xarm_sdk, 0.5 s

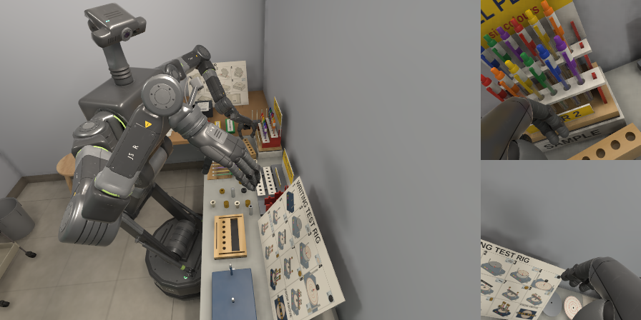R 459 -314 526, 0 0 -100, 100 0 0, 96, tips 15 -12 123, 21 106 124, 4 106 125, -13 107 122, -28 104 102. L 320 389 97, 8 -12 -99, -84 -55 0, 42, tips 15 -19 124, 24 -76 125, 6 -76 125, -10 -40 66, -21 -39 60. Base. Camera 599 -689 928, -21 71 -67, 97 25 -4
right.set_servo_cartesian([458.6, -313.8, 526.0, -179.9, -0.2, 89.9])
right.set_gripper_position(850)
right.move_thumb(14.9, -12.0, 123.1)
right.move_index(21.1, 105.6, 124.2)
right.move_middle(3.9, 106.3, 125.3)
right.move_ring(-12.6, 106.7, 121.6)
right.move_little(-28.1, 104.4, 102.2)
left.set_servo_cartesian([320.3, 388.6, 96.9, -179.8, -8.6, -57.0])
left.set_gripper_position(373)
left.move_thumb(15.3, -18.5, 124.0)
left.move_index(23.8, -75.6, 125.2)
left.move_middle(5.8, -75.8, 125.3)
left.move_ring(-10.0, -39.8, 65.7)
left.move_little(-21.4, -38.6, 59.6)
base.move(0.0, 0.0, 0.0)

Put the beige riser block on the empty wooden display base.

right.set_servo_cartesian([458.6, -313.8, 526.1, -179.9, -0.2, 89.9])
left.set_servo_cartesian([320.2, 388.5, 96.8, -179.8, -8.6, -57.0])
left.move_ring(-10.1, -39.9, 65.5)
left.move_little(-21.1, -38.5, 59.6)
base.move(-0.2, -0.1, 0.0)
